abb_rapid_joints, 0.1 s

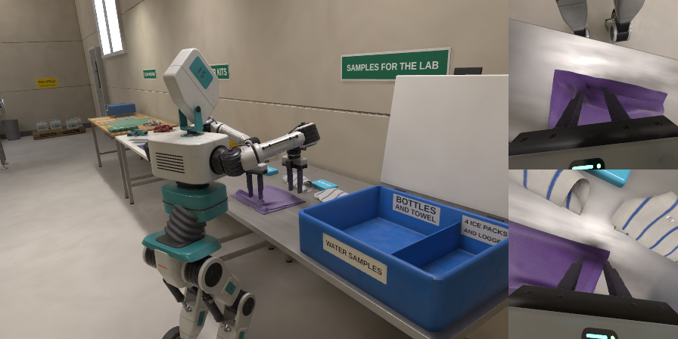R joints 108 40 -116 92 -76 76 59, 502 -225 65, 0 0 -100, -20 -98 0, 50. L joints 103 -3 -105 93 -77 75 -87, 357 -86 58, 0 0 -100, 0 100 0, 50. Torso joints 301. Base. Camera -962 -1156 687, 75 60 -28, 61 -79 -7
T_ROB_R: MoveAbsJ [108.3,39.6,-116.5,92.0,-76.0,75.5,59.0], vmax, fine, tool0;
T_ROB_R: g_MoveTo 50.2;
T_ROB_L: MoveAbsJ [103.5,-3.4,-104.5,92.8,-76.8,74.7,-87.3], vmax, fine, tool0;
T_ROB_L: g_MoveTo 49.6;
Set_torso [300.9];
Set_base [0.0,0.0,0.0];

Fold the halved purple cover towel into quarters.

T_ROB_R: MoveAbsJ [108.8,38.7,-118.0,91.6,-75.2,74.3,62.5], vmax, fine, tool0;
T_ROB_L: MoveAbsJ [102.1,-7.7,-103.7,89.7,-77.5,75.1,-94.4], vmax, fine, tool0;
